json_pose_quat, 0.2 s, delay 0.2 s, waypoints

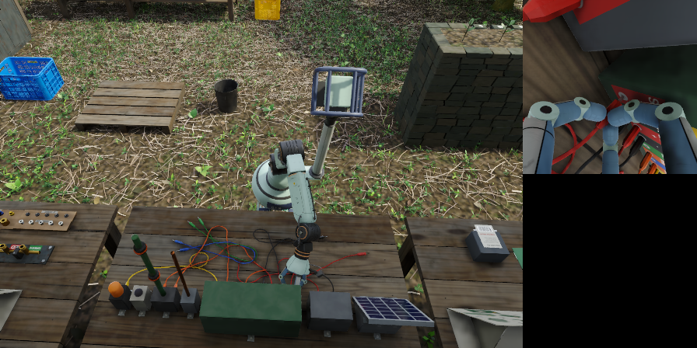R 687 34 42, 62 -23 -75, 33 -79 51, 7, tips 0 -13 133, 6 3 128, -11 8 133. Base. Camera 1265 -62 1359, -67 -2 -74, -3 100 0
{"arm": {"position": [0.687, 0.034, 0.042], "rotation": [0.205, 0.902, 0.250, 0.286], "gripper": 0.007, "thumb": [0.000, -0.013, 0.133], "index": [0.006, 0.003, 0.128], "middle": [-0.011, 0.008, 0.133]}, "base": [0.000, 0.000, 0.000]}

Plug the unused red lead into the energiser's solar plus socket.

{"arm": {"position": [0.691, 0.035, 0.041], "rotation": [0.213, 0.892, 0.252, 0.309], "gripper": 0.000, "thumb": [0.000, -0.005, 0.127], "index": [0.002, 0.002, 0.127], "middle": [-0.001, 0.001, 0.125]}, "base": [0.000, 0.001, 0.000]}
